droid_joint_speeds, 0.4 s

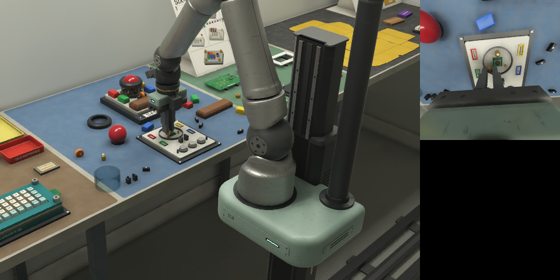R joints 81 16 -10 128 4 37 -4, 40 -384 47, 0 0 -100, -100 0 0, 11. Torso joints 447. Base. Camera 1028 763 883, -62 -61 -50, -71 70 3

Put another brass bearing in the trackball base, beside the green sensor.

[0.00, 0.04, 0.01, 0.02, 0.01, -0.06, -0.01, 0.93, 0.000, 0.000, 0.000, 0.000]
